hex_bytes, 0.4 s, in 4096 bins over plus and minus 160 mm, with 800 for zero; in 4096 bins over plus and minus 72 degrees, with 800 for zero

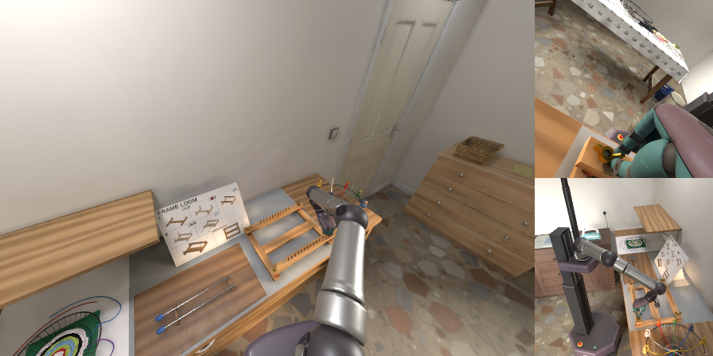R 325 808 578, 9 99 -8, 46 -11 -88, 0, tips 15 37 125, 16 54 126, 6 44 64, -10 42 57, -22 41 52. Base. Camera 889, 0 60 80, 100 0 0

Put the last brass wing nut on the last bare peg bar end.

800800800800800800D777FF7978007EE8887F58007F385F8037F58458067E284A800800800
